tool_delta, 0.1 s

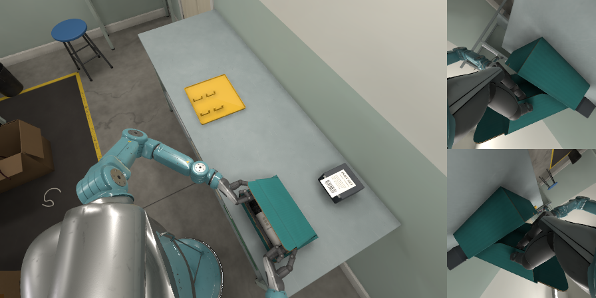R 191 822 65, 70 -7 71, -66 28 69, 1, tips 17 27 123, 19 41 122, 6 45 63. L 93 822 262, 98 -7 16, -17 -28 94, 1, tips 17 -28 123, 18 -42 122, 7 -45 63. Base. Camera 939, -3 88 47, 100 3 0

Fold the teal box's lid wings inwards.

R500502500499500500499t500530488i505477484m500500500 L501501501500500500501t500501500i500499500m500500500 B500500500
